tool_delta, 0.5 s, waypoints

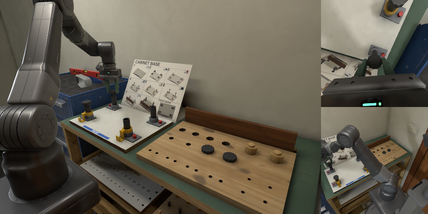R -278 316 1051, 0 100 0, -96 0 28, 43. Base. Camera 443, -1 37 93, 100 4 0

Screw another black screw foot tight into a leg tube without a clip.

R500500503500500603498 B500500500
